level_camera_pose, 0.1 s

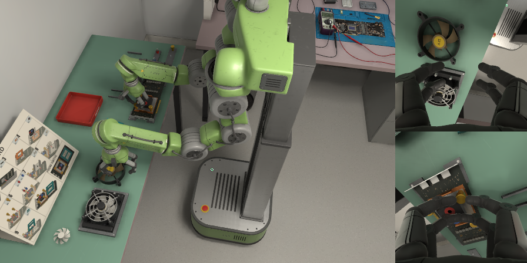R -283 1253 1056, 4 100 6, -83 0 55, 14, tips 19 -15 131, 18 15 131, -18 6 129, -18 -5 130. L -301 1180 659, 0 100 0, 100 0 6, 61, tips 18 38 141, 18 -38 140, -18 -39 140, -18 39 140. Base. Camera 1295, 0 82 58, 100 0 0
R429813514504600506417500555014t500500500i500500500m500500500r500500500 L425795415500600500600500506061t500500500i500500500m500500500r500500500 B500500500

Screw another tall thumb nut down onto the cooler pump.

R428813515503600507406500535013t500499500i500501500m500501500r500499500
